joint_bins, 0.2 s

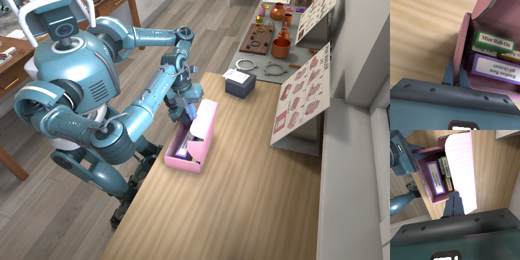R joints 100 22 -86 103 88 -93 -7, 450 -37 228, 23 -1 -97, 97 -5 23, 0. L joints 75 35 -102 126 39 -83 95, 401 88 39, 48 -3 -88, -7 -100 0, 9. Torso joints 330. Base. Camera 637 -658 862, -19 65 -74, 97 23 -5

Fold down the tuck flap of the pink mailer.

119 126 129 119 135 126 121 12 127 128 127 127 127 129 128 0 130 128 128 128
